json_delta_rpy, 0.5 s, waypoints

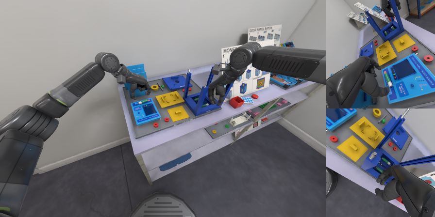R 540 -259 102, -40 -18 -90, 83 34 -44, 16, tips 15 32 124, 23 62 125, 7 62 125, -10 40 66, -21 39 60. L 610 112 89, 0 0 -100, -49 87 0, 39, tips 15 -9 125, 15 -84 126, 6 -44 74, -10 -40 66, -22 -39 60. Base. Head 0 38. Camera 158 -1 470, 68 0 -73, 0 -100 0

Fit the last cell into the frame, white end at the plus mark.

{"right": {"position": {"x": 0.0, "y": 0.1, "z": 0.0}, "rotation": {"roll": -0.1, "pitch": 0.0, "yaw": 0.0}, "thumb": {"thumb_x": -0.2, "thumb_y": -0.2, "thumb_z": 0.0}, "index": {"index_x": 0.0, "index_y": 0.1, "index_z": 0.0}, "middle": {"middle_x": 0.0, "middle_y": 0.1, "middle_z": 0.0}, "ring": {"ring_x": -0.1, "ring_y": 0.2, "ring_z": -0.5}, "little": {"little_x": -0.2, "little_y": 0.7, "little_z": -0.6}}, "left": {"position": {"x": -0.6, "y": 1.2, "z": -37.9}, "rotation": {"roll": 0.0, "pitch": 0.1, "yaw": 0.5}, "thumb": {"thumb_x": 0.1, "thumb_y": 0.3, "thumb_z": 0.0}, "index": {"index_x": 0.0, "index_y": -0.1, "index_z": 0.0}, "middle": {"middle_x": 0.0, "middle_y": 0.0, "middle_z": 0.1}, "ring": {"ring_x": 0.0, "ring_y": 0.0, "ring_z": -0.6}, "little": {"little_x": 0.2, "little_y": 0.0, "little_z": 0.0}}}
